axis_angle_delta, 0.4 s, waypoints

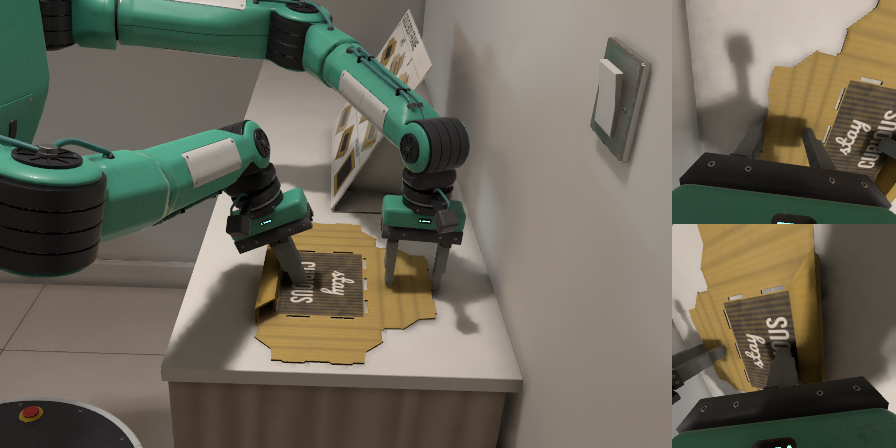R 548 151 815, 39 13 -91, -85 -32 -41, 0. L 705 208 817, -5 -2 -100, -94 -34 5, 58. Base. Camera 906 -692 1389, -30 83 -47, 93 35 3

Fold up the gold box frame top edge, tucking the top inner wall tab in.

right position: 0.6 0.0 -1.8; rotation: -0.97 -0.21 0.11 0.4; gripper: 0.0
left position: -1.6 -0.6 0.8; rotation: 0.19 -0.68 -0.71 0.6; gripper: 5.5
base: 0.0 0.0 0.0
